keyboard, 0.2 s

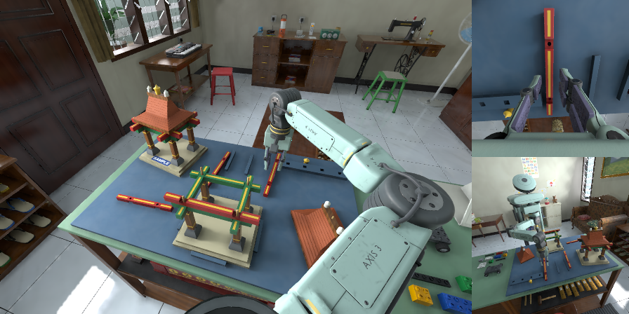R 139 498 525, 0 100 0, -93 0 36, 32. Base. Camera 567, 0 66 75, 100 0 0

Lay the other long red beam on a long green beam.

> d3 f11 w2 q1
